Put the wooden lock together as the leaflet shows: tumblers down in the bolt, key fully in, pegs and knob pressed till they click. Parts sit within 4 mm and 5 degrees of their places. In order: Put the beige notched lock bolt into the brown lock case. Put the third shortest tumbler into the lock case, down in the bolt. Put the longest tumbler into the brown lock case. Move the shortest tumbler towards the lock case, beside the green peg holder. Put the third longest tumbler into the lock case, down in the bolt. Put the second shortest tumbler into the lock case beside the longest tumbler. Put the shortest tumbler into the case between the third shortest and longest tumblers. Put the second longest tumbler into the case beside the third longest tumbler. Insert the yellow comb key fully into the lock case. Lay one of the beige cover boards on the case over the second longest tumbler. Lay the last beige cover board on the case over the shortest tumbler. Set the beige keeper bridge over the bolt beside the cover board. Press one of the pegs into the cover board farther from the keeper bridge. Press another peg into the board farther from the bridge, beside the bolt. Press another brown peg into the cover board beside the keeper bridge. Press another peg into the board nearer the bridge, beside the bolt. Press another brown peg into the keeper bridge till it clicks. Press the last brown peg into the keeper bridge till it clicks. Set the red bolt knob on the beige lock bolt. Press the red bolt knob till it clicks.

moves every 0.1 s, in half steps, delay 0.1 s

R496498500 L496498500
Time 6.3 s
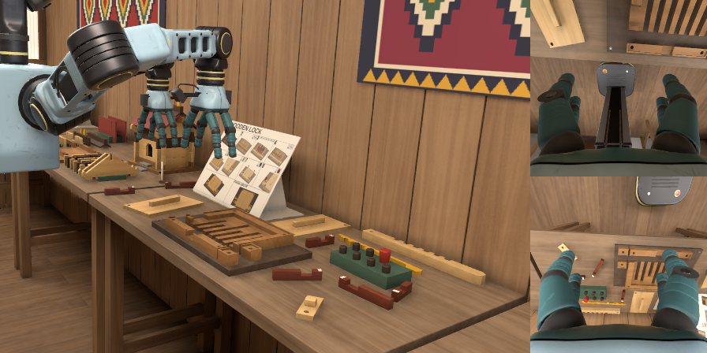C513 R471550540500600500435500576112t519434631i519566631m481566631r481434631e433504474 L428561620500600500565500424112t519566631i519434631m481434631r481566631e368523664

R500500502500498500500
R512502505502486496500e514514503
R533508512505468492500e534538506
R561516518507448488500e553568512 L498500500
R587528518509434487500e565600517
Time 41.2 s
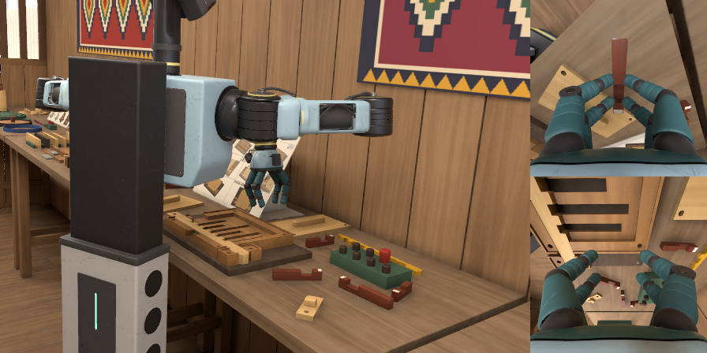C513 R510593596510599486580501560054t519465631i519535631m481534631r481465631e563530560 L396606699499600501502499600009t519513629i519488630m481487630r481512630e349537641

R666502500521500512500 L592496390498606498500
R656504499517500509500 L590500392498608498500
R641504498514500507500 L588500394496610500500
R608502498510500505500 L588500394498610500500t500476486m500539470r500462471
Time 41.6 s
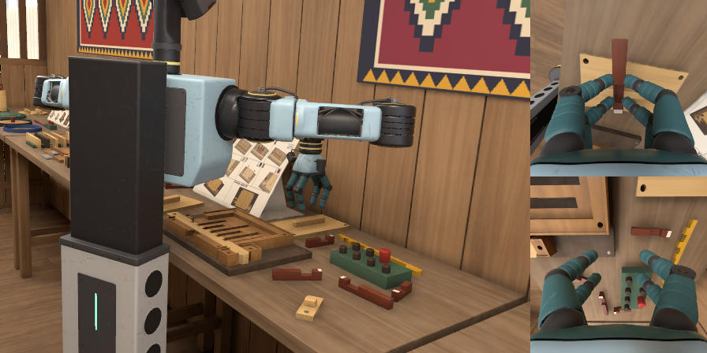C513 R536594597502600496580501560054t519465631i519535631m481534631r481465631e568531532 L411605681500600501558499581009t519513629i519488630m481487630r481512630e348536640

R576502497 L588500396498610500500
R544500497504500500500 L586500396498610500500
L586500396498610500500e548506536
R506500498 L586500394498608498500
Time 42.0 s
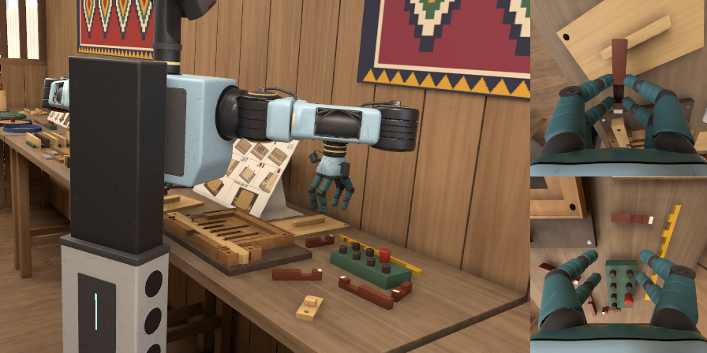C513 R548594597499600500580500560054t519465631i519535631m481534631r481465631e567532523 L426605665499600501595500532009t519513629i519488630m481487630r481512630e352538643

L588498392498606498500
L590500390498604500500
L592500386498602500500
L597502383498598500500
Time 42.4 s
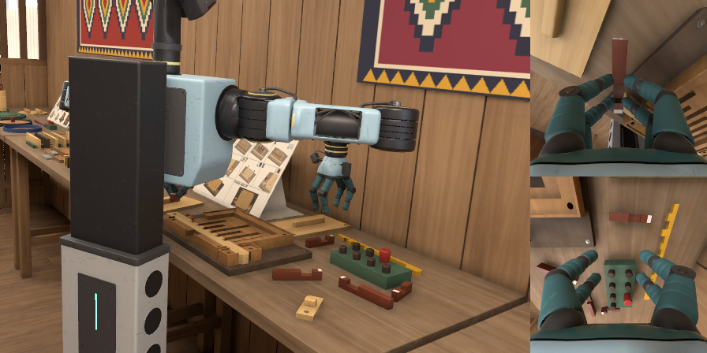C513 R549594597500600500580500560054t519465631i519535631m481534631r481465631e566532522 L441605648499600501596501473009t519513629i519488630m481487630r481512630e363539650

L597502383498592498500
L588502392498578498500
L575504407498560498500e613508514
L555508430498540498500e586508506
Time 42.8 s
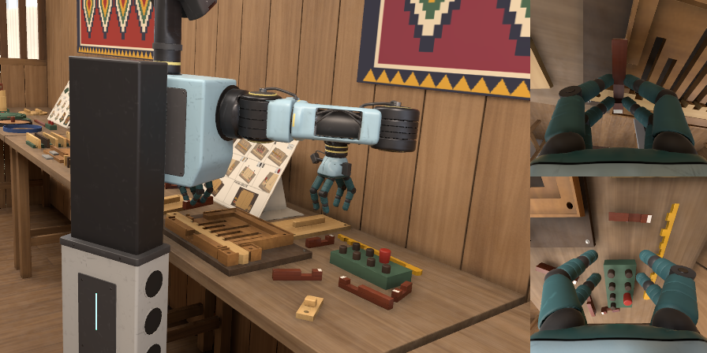C513 R549594597500600500580500560054t519465631i519535631m481534631r481465631e567532522 L456606629499600501571501430009t519513629i519488630m481487630r481512630e383543656

L536510452498524498500
L518512473498514498500
L507512488
hold
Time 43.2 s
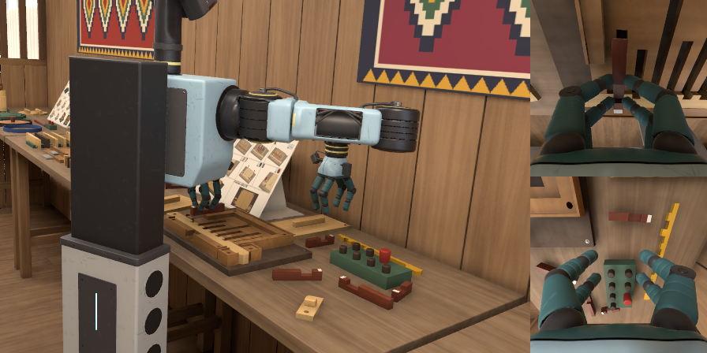C513 R549594596500600500580500560054t519465631i519535631m481534631r481465631e566532522 L462607622500600500560500420009t519513629i519488630m481487630r481512630e395544657

hold
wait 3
R498498500
R496498502 L496500500
hold
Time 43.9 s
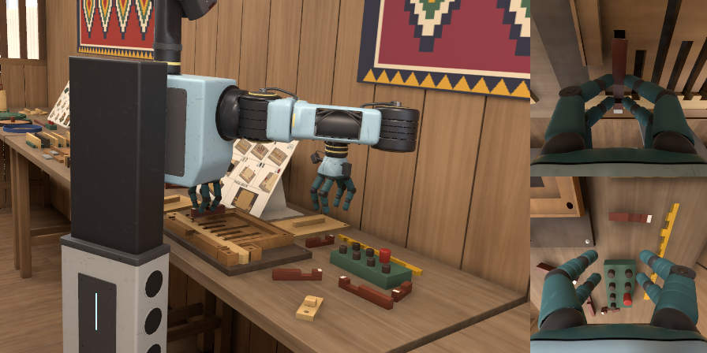C513 R549594597500600500580500560054t519465631i519535631m481534631r481465631e566532522 L462608622500600500559500420009t519513629i519488630m481487630r481512630e395545657

hold
hold
Lt500476487m500539469
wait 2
L500508498513498509500
L502516496523496516500
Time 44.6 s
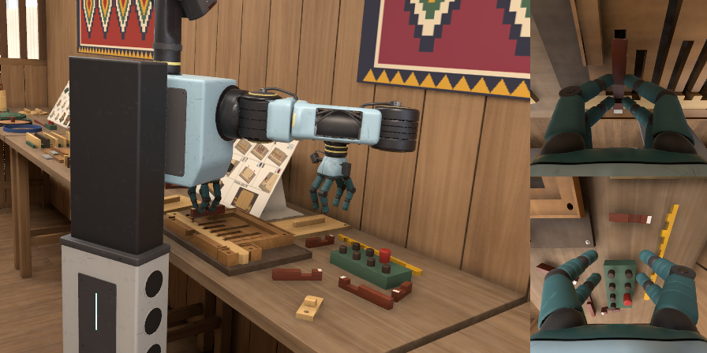C513 R549594597500600500580500560054t519465631i519535631m481534631r481465631e567532523 L462608622500600500559500420009t519513629i519488630m481487630r481512630e395545657

L502520496523496516500
L502516496
L500512494506500502500
L500508494500500498500
